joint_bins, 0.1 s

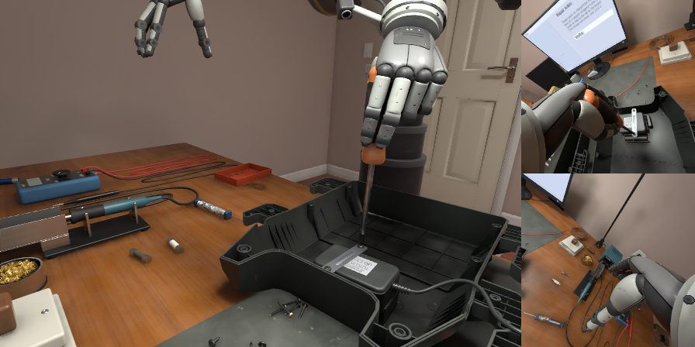R joints 107 34 -107 109 -125 70 -95, 591 -70 280, 0 0 -100, 100 0 0, 81, tips 13 -10 103, 18 89 104, 3 90 105, -11 90 102, -24 88 86. L joints 78 61 -91 123 34 -81 109, 522 237 187, 8 -13 -99, -81 -59 2, 19, tips 12 -22 104, 20 -53 104, 6 -55 103, -9 -36 47, -18 -35 43. Torso joints 263. Camera 836 427 254, -61 -73 -30, -77 63 1

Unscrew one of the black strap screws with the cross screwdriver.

127 128 128 128 128 128 128 255 128 128 128 128 128 128 128 128 128 128 128 128 128 128 128 124 117 134 121 136 103 157 15 128 128 128 128 128 128 128 128 128 128 128 128 128 128 128 129
